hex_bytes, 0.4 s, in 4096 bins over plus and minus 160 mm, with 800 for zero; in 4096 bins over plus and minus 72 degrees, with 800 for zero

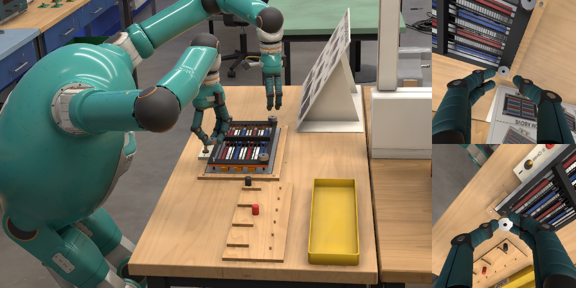R -51 682 1671, 1 100 2, 75 -1 66, 15, tips 0 -16 145, 12 15 146, -12 16 147. L 118 684 1920, -1 100 1, -11 -1 99, 29, tips 0 24 146, 12 -22 147, -12 -23 146. Base. Camera 779, -2 39 92, 100 6 0

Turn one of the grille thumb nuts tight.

7FF8009227E77F67F7FF7800800800800800800800800800800800800800800800C47800800800800800800800800800800800800
